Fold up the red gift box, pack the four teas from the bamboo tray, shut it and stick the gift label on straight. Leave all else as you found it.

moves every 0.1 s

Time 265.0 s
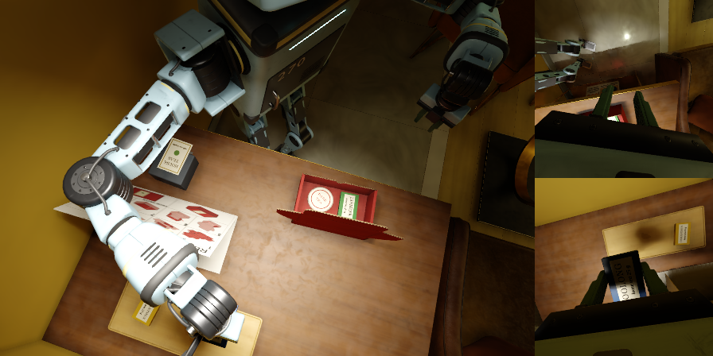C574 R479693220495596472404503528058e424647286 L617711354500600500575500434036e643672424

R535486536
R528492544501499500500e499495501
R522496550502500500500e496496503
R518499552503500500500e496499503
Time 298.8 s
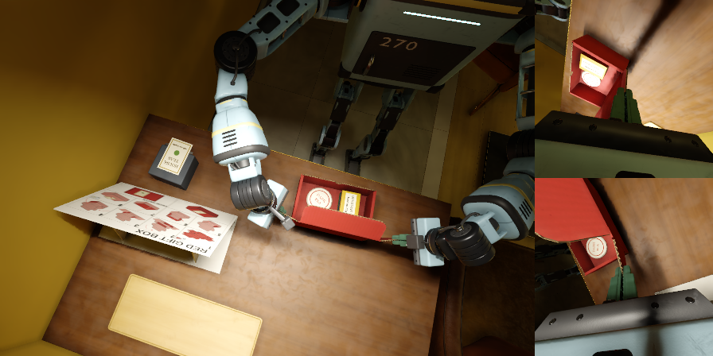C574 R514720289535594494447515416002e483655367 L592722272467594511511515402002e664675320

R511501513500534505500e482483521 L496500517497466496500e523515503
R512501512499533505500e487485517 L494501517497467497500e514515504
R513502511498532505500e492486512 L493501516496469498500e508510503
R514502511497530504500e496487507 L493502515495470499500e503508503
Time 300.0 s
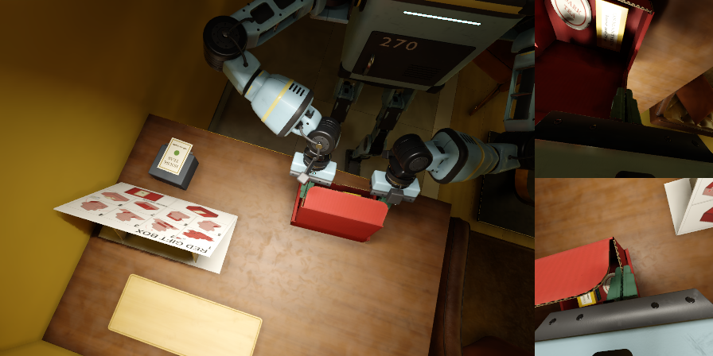C574 R529722301487588454404501528002e479653372 L583723290491588454598500482002e662687325

R505510508490503502500 L501509509489496504500e507501499
R506516516481501505500 L504515516481499506500e515502499
R506519520478500505500 L504519519477500506500e512499499
R506519517479499505500 L503519518478501506524e502487495
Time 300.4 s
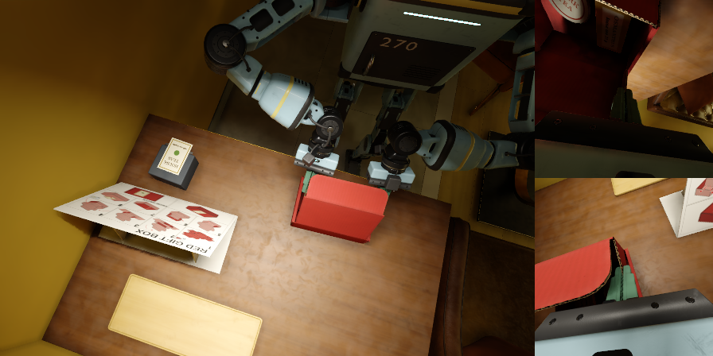C574 R531727307480572433405504532002e477661374 L584728296489572432599504488002e666687324

R504517513483499504500 L503517514482503504500e490465488
R503514509487498504500 L503515510486504502500e476449486
R502514508487498504500 L505512506488504501500e465447491
R502518509484498505500 L507510506489505498500e463455498
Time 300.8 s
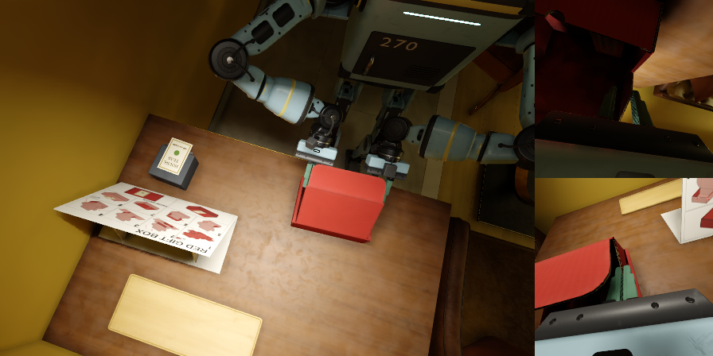C574 R532733311477552417404505529002e478672376 L585735301482552417598504481026e657669320

R501522510481497507500 L511506507491505497500e468465502
R501522508481497508500 L522498509495504497500e486471501
R501520506484497507500e509534509 L532493509499503497540e503472498
R501511504492497504500e502520511 L531493500502505495540e508465498
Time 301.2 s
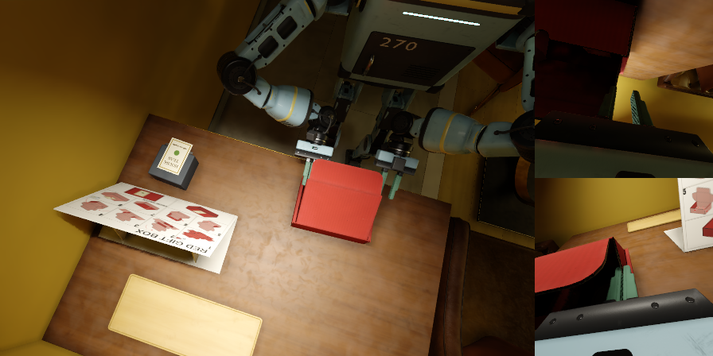C574 R532741314477526406403502525002e483686377 L592735305478545414597498474026e650654320

R499502502501498501524 L524497492505509492540e505457501
R498494500508499499500 L513500492508515488540e504453505
R498489499512499499500 L504502495510520483536e513461504
R499488500511498499500 L501501498511523482500e524470502
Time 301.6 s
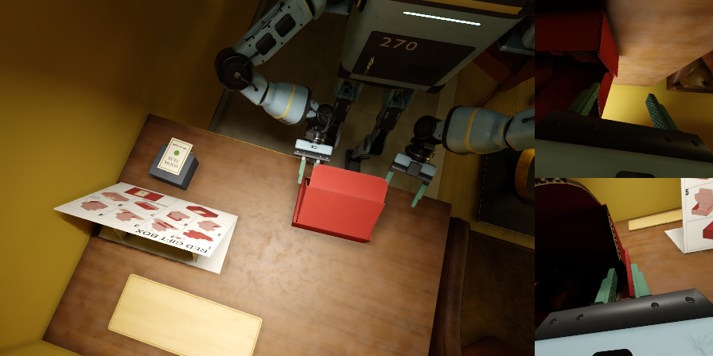C574 R532739315479531407402499522026e480682379 L600733302469559425587485452089e654636321

R497492506508498500500 L502503499511523482500e526476501
R487490515504499500500 L501501498511523482500e521477504
R478491522502499500540 L500500497511522483500e515479505
R476491517504496502540e478485537 L500500498510521484500e509483505
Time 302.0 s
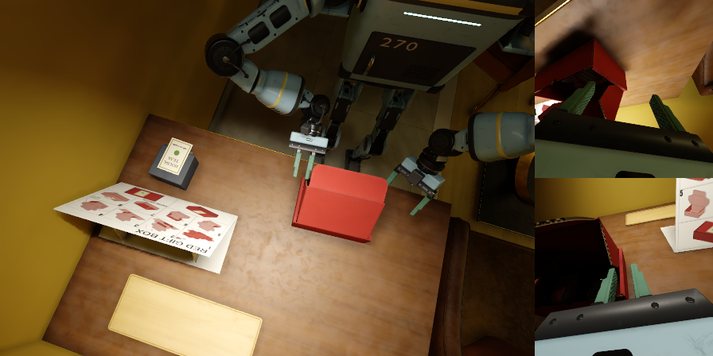C574 R528736319481538409402498520026e473676386 L601734301465576446563477426096e663626322

R478492508506492504540e480483538 L500501499509519486500e503488504
R484490502507490505534e484478531 L500499497508516488500e499489505
R493493500510489506500 L501501498507514489500e496493503
R498492499511488506500 L500500498505513490500e494495503
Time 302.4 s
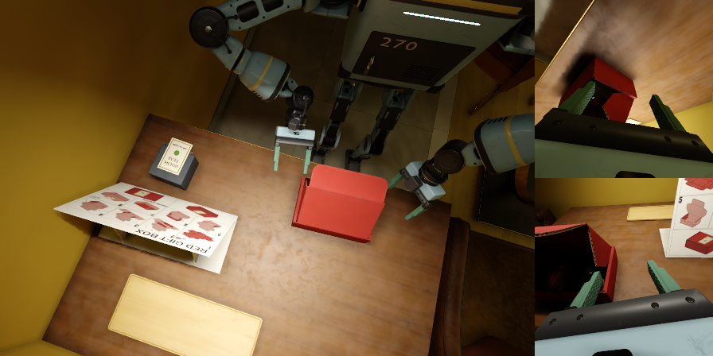C574 R520731322490547413401488504080e465667399 L601734300470590468533478408096e663622324

R499493499511488506500e494487518 L501501499505513490500e493497502
R499492499510488506500 L500500499506513490500e496500500
R500492500511487506500 L500502500506513490500e503510495
R500490498511487506500 L501501500506513490500e511518492
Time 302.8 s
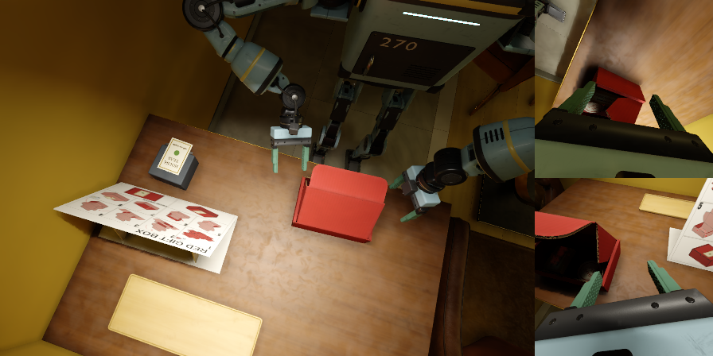C574 R520728322501561421404480483080e463661405 L601735300479596481511483402096e662623324

R500489498511486507500 L502499498506514490500e514523491
R499489499513484509500 L502502499508516488500e509530490
R499487499516482509500 L500503499508518487500e503534491
R498485499517481509500 L493504497507515496500
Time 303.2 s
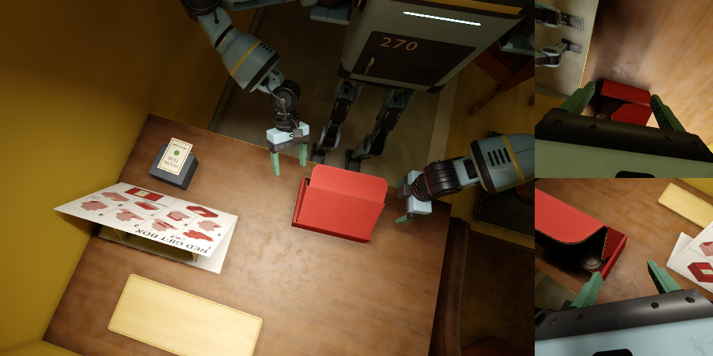C574 R520723322509573433412475460080e463651405 L602735299491599494490493401096e666635320

R498485499516481510500e505477487 L486508495507509508500
R499485500517481510500e505486485 L479513495507505517500
R498483500519479511500e506488481 L471519497507502525500
R497481500520477511500 L472517498506500523500
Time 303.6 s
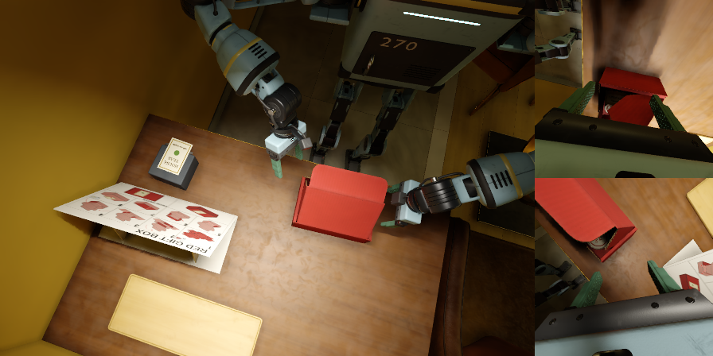C574 R519715321513591461436478427080e465643399 L592740297470595508477501403096e671650318

R497481501520477512500 L486510499503500512500
R497479501520477512500 L496501499
R496480501520477511500
R496484500516481509500
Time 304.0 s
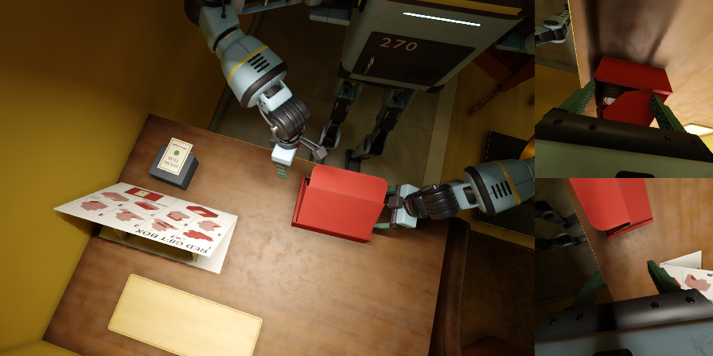C574 R517706321505600493469494405080e472634386 L589743297461591510477500403096e673656318

R498492500508490505500
hold
hold
hold
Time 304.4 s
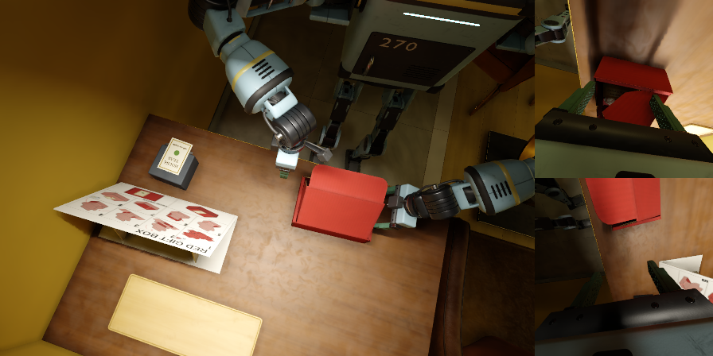C574 R517704321500600500478500402080e474632383 L589743297461591510477500403096e673656318

hold
hold
R499501500 L499500500
hold
hold
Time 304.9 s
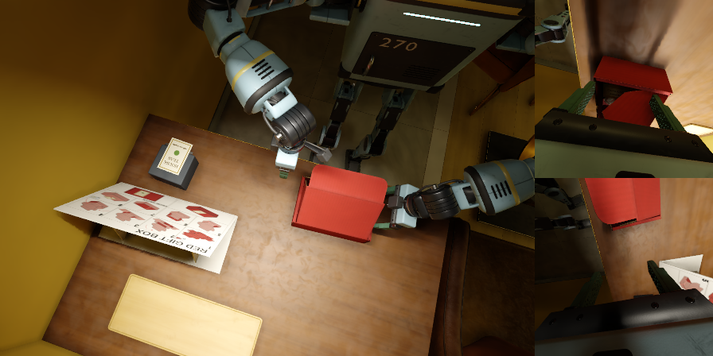C574 R517704321500600500478500403080e474632383 L589743297461591510477500403096e673656318

hold
R510497484503500500509 L501508499500499500500
R520494469505499499500 L501515498500498500500
R529494466505499499500e530494462 L502517497
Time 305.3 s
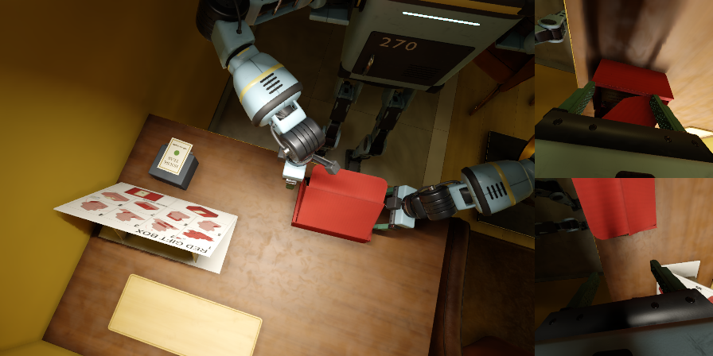C574 R523703313501600505478505402089e480632375 L589747296461591509479501402096e673658318

R534496472503499499500e531494466 L501513498
R538497481 L499508500
R541500488 L499507502
R543500489500500500500 L500508501
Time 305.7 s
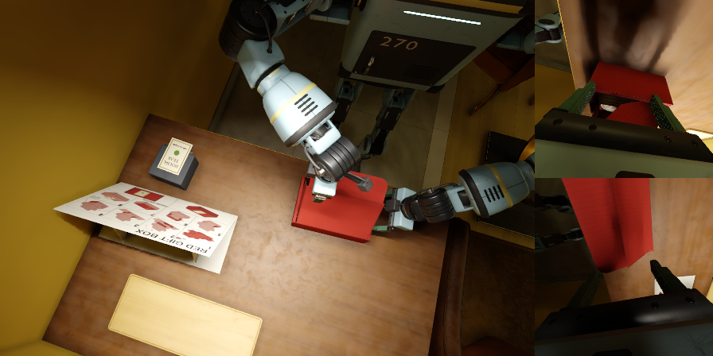C574 R538701306502600507479507402089e493630362 L589749296460591509479501402096e672660318

R541504489e528499478
R533516491
R521526494
R510523497
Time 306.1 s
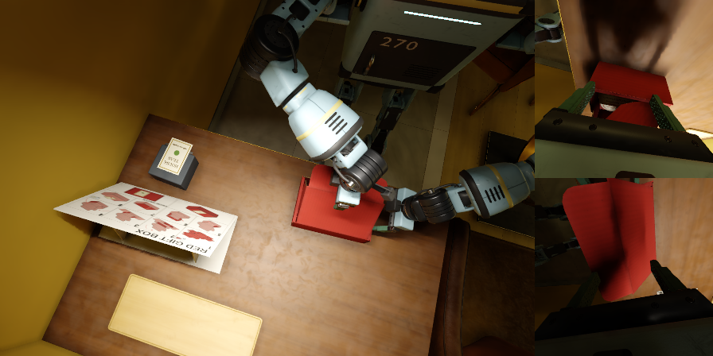C574 R553710303501600508479508403089e503633354 L589749296459591509479501402096e673661318

R503516500
R502518508
R503524516500500500495e495505502
R503528517e496506501
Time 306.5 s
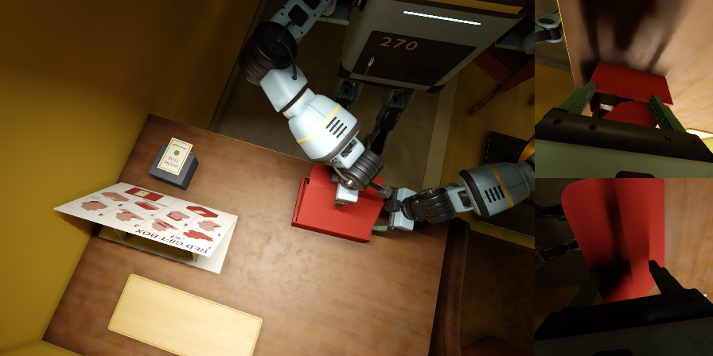C574 R555719307501600507479507403084e503636353 L589749296460591509479501402096e673661318

R502528514498500500493e497508500
R501529509493500502500
R500525503486500504487
R499520499478500505500
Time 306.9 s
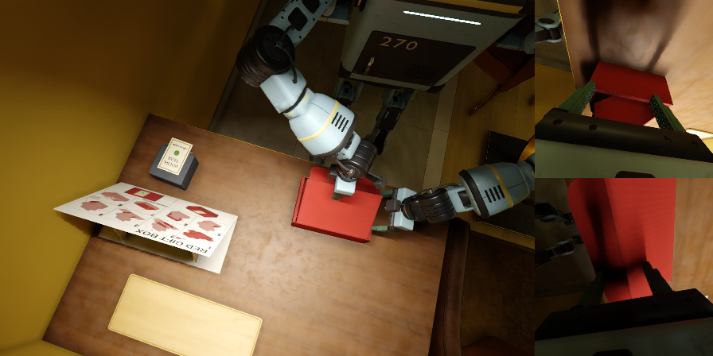C574 R555729311498600496479496402064e502639353 L589749296459591509479501402096e673661318

R498514496473500506485e503489500
R498510494473499506500e501500499
R499508493476499505492e493521500
R499508495481500504496e490530501
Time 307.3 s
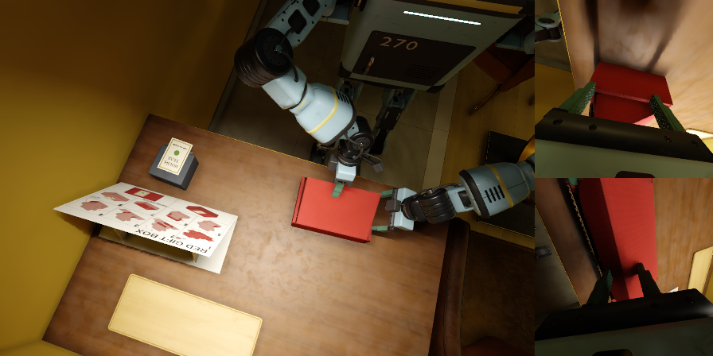C574 R555735310491589455481455413044e501640354 L589749296459591509479501402096e672661318

R500509499486500503500e492531501
R500511501488500503500e496528500
R501513502489500503510e499528499
R501512505500500500500e499516501
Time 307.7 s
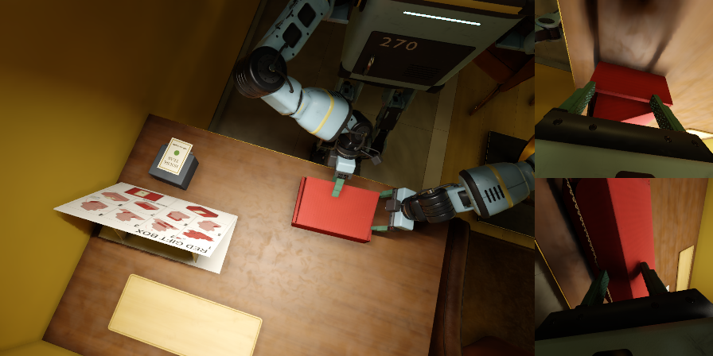C574 R555740312488581442483441421057e499653354 L589749296460591509479501402096e673661318

R501511509515500497504 L500507501
R501511511524500495500 L500504501
R502513512527500494500 L500499502
R502509509525500494500 L500489502
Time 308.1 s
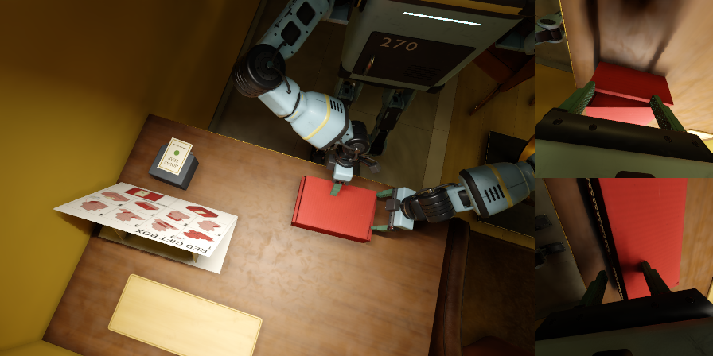C574 R556744316494596473480472406061e498651354 L589748296460591510479501402096e672660318

R501508506523500495500 L500478500499500500500
R501509504518500496500 L500475500
R501511503512500497500 L501479500
R500509501506500499500 L500487500
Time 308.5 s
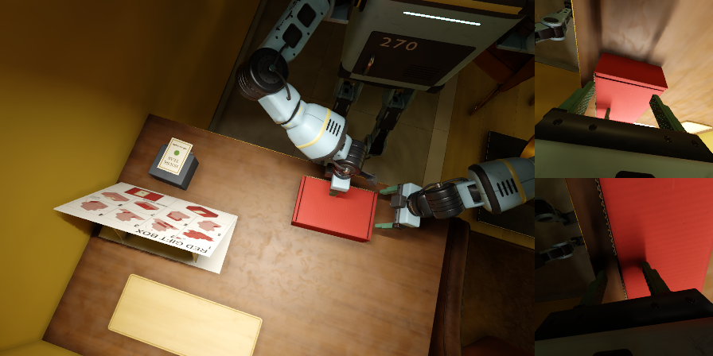C574 R557747317500600496479496402060e500653353 L589738296460591509479500402096e675654318

R500506500 L500495500
hold
hold
hold
R492483504498501501490 L494482495500500499460
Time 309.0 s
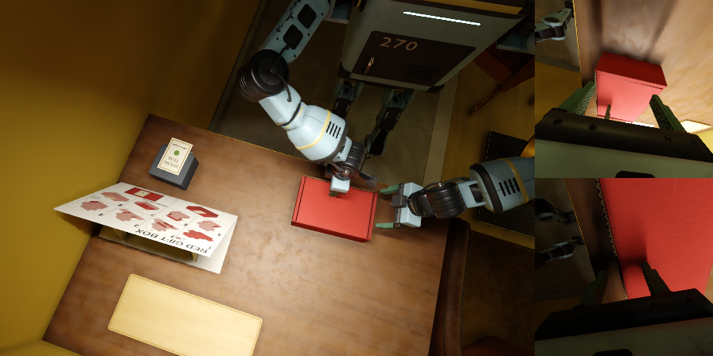C574 R557748317499600496479496402060e500654353 L589738296460591509479500402096e675653318

R482467508495501502500e480473515 L487467489500500498460
R467473513489501503500 L475478479498501496460
R456494520486501504500e460497535 L469502474499501494460
R451502521485501504500e454513545 L477508481500500496460
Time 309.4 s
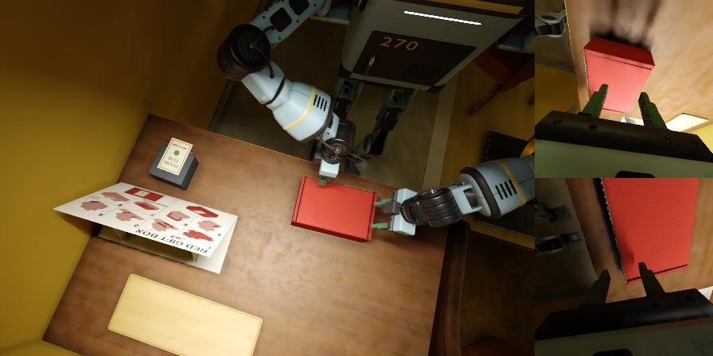C574 R546738322496599484478484404051e487647363 L582729289464593508478500402055e662652318

R451501520484501505500e455521554 L491503492499500499467
R453499521483501505500e461520559
R453500523483502505500e465521565
R453501522484502505500e471520569
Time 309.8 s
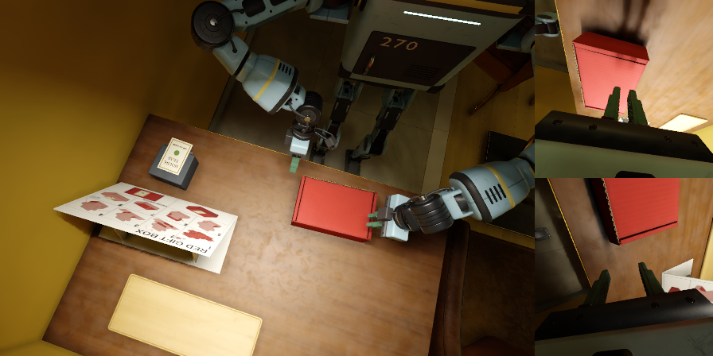C574 R524739331489591460479459411051e468656389 L578730285466594508478500402014e659653318

R451500521484501505500e479517574 L499500500
R451499521484501505500
R452499522483502505500
R452498521483502505500
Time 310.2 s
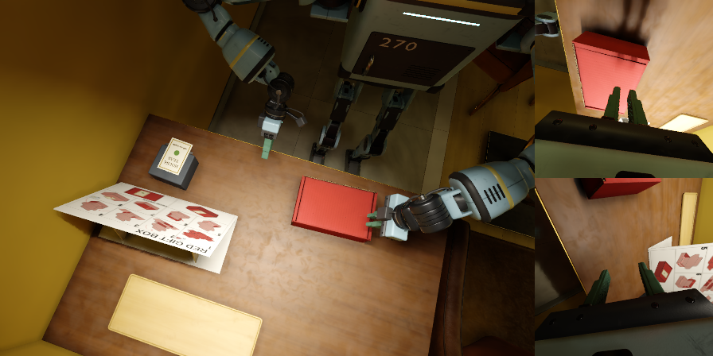C574 R499738341481575437480434427051e461660422 L578730286466594508478500402014e659652318

R452498522484501505500
R453499522484501505500
R454499522484501505500e509489537
R454498521484501505500
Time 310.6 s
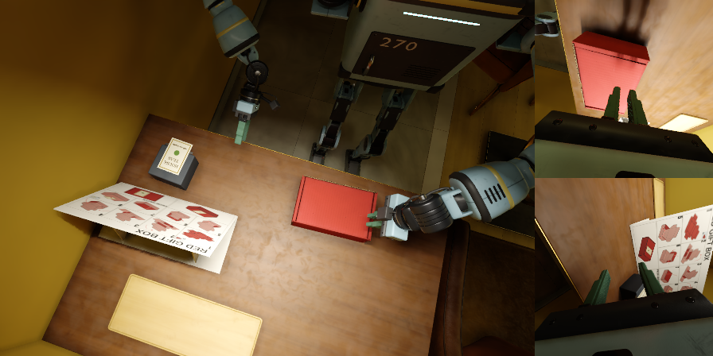C574 R478738351474556421484417446051e463657444 L578730286466594508478500402014e659652318

R454497521484501506500
R454498522484501505500
R453498523484501505500e501496503
R452498524484501505500e496497488
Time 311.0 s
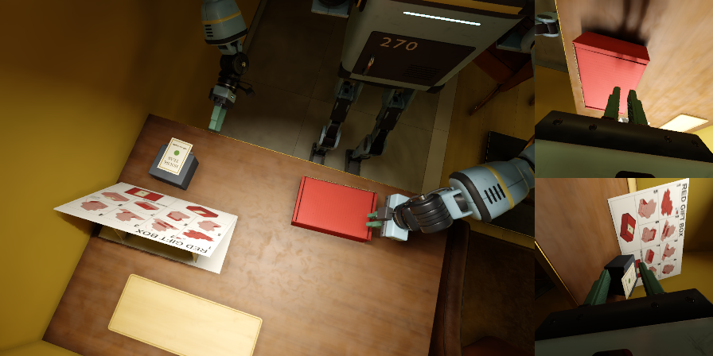C574 R459737359470536412490407465051e465654451 L578731286466594508478500402014e659652318

R453499522483501505500e493502479
R458508509486501503500e491514468
R465520493490501502500
R475526482494501502500
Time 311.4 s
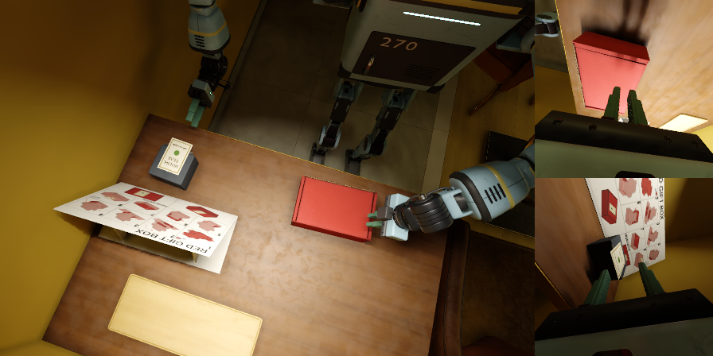C574 R439739366468515406495401486051e462660438 L578730286466594507478500402014e659652318

R486527477
R494518483
hold
R500501499500501500500
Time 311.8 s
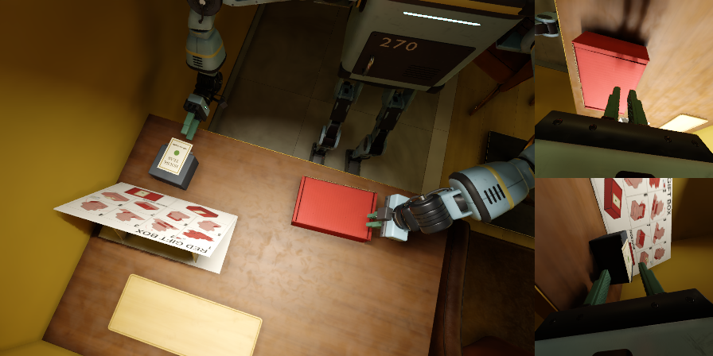C574 R434748358467511406497401490051e462668429 L578731286466594508478500402014e659652318

hold
R500501499500500500490
R496499494
R491498487500501500475
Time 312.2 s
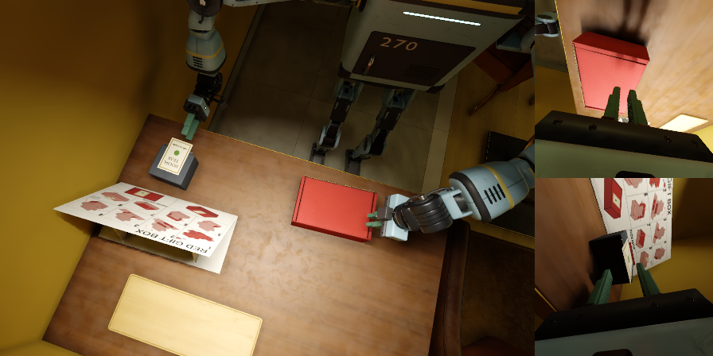C574 R434748358467510406497401490043e462668428 L578731286466594508478500402014e659652318

R490499482
R491500480
R495500486
hold
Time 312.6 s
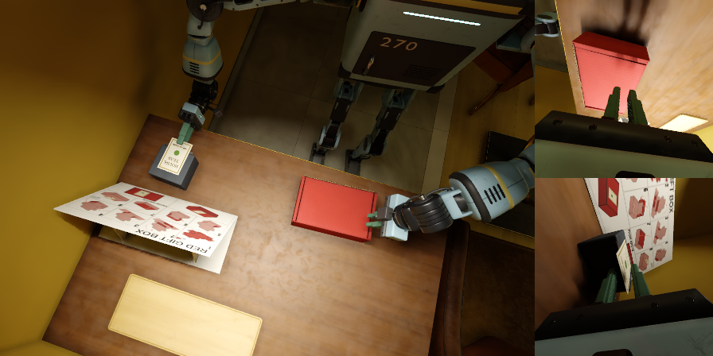C574 R430747350466510406497401490026e462670425 L578731286466594508478500402014e659652318

R500500500
R500500500500500500475
hold
R500500500
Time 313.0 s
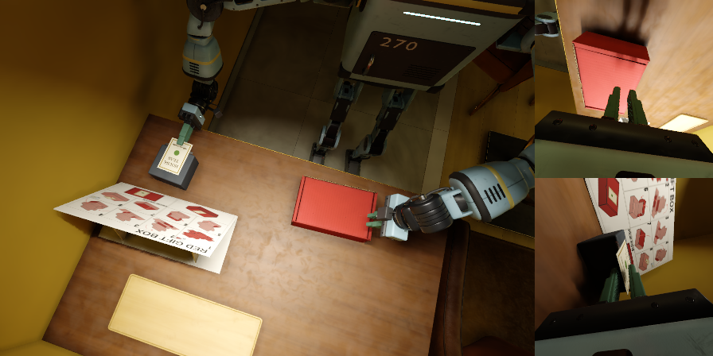C574 R430747349466510407497401490010e462670425 L578731286466594508478500402014e659652318

hold
hold
hold
hold
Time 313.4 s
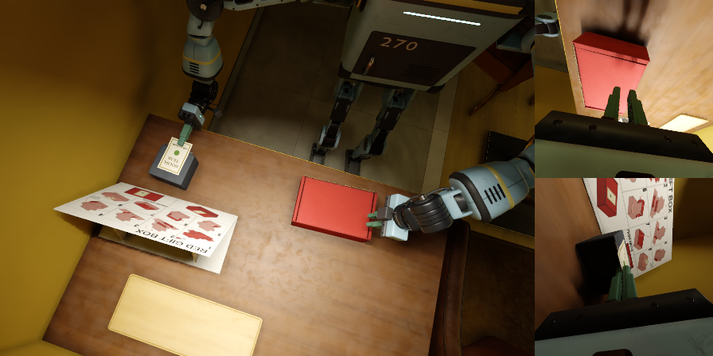C574 R430747349466510406497400491000e462670425 L578731286466594508478500402014e659653318

R502502505
R504500510
R508499520
R512498532
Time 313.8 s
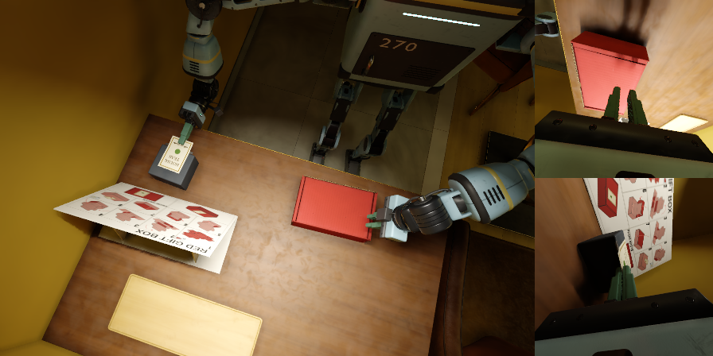C574 R431747353466510407497401490000e462669427 L578731285466594508478500402014e659653318

R513496535
R513494534
R516489536
R520481535
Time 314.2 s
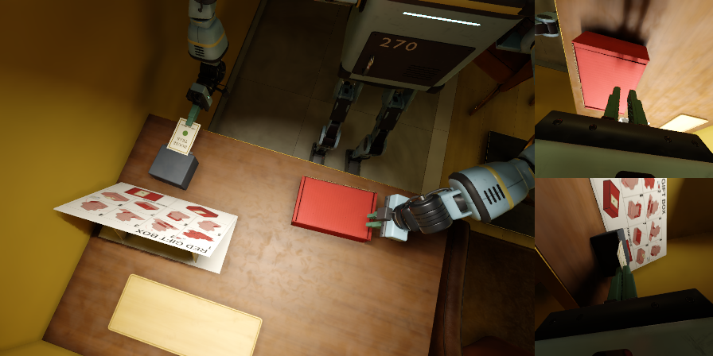C574 R437744369466511407497401490000e462663436 L578731285466594508478500402014e659653318

R528479520500499499500
R535483501500498499500
R538489485501498500500
R538494475501498500500
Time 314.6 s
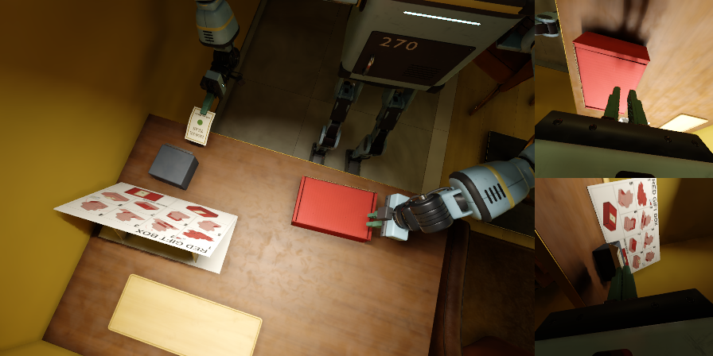C574 R451736371467512406496401489000e462656442 L578731286466594508478500402014e659652318

R537495471501498500500
R537496471501498500500
R537496470501498500500
R537496470501498499500
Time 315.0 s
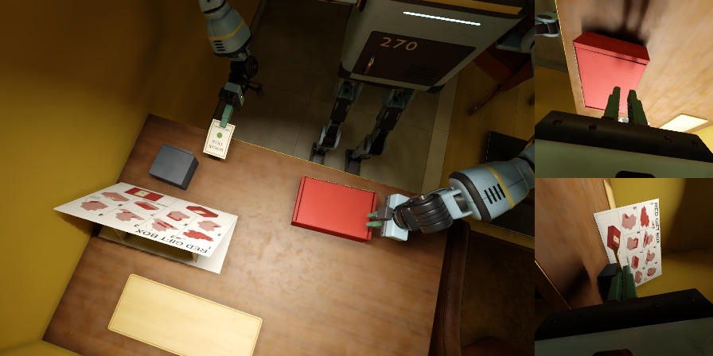C574 R468734359470514406496401487000e462659438 L578731286466594508478500402014e659652318

R537496470501498499500
R537496471501498500500
R537496471501498500500
R536496472501498500500
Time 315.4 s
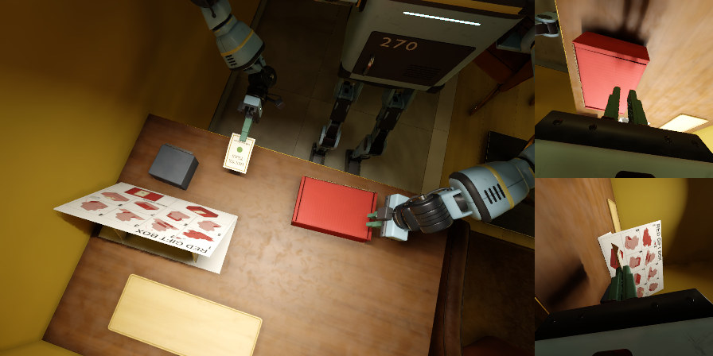C574 R485733346472516405496401485000e462666430 L578731286466594508478500402014e659652318

R537496471501498499500
R536496471501498499500e503517469
R536496471501498500500
R537496471502499500500
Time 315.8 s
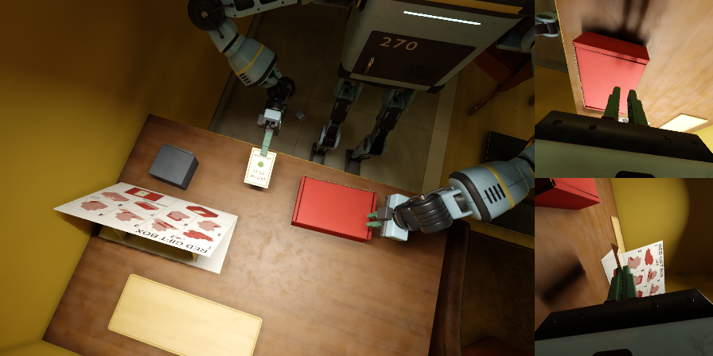C574 R499731335475517405496401484000e463674417 L578730286466594507478500402014e659652318

R537497472502499499500
R537496471501498499500
R536496472501498500500e514516462
R538497473501498500500e517515460
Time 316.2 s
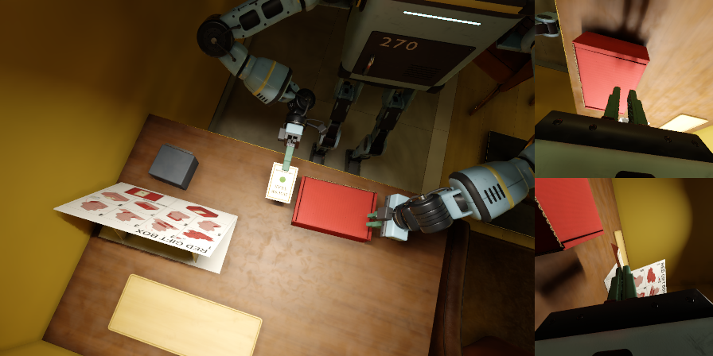C574 R516730323477519405495402481000e469682401 L578731286466594508478500402014e659652318

R540499476e521518461
R542499479e524519463
R544502483501500500500e528521466
R545503487e531521468
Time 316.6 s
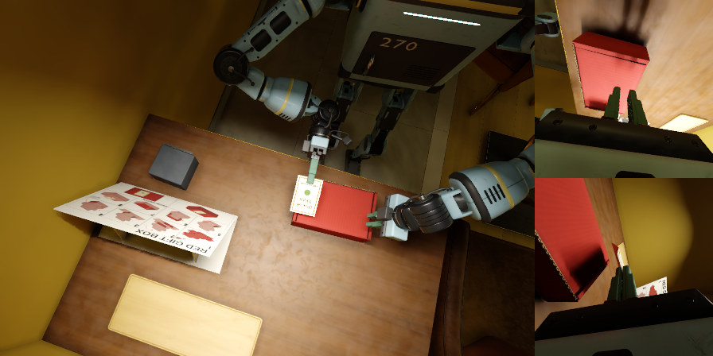C574 R537729312479521404496402480000e480691385 L578730286466594508478500402014e659652318

R545505489e533521470
R544505489e534520473
R529502493e523512484
R511501498e508503495
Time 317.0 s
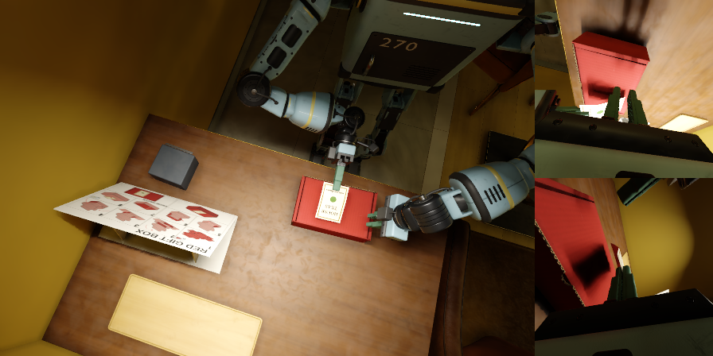C574 R554731308479521405496402480000e494699374 L578730286466594508478500402014e659652318

hold
hold
hold
hold
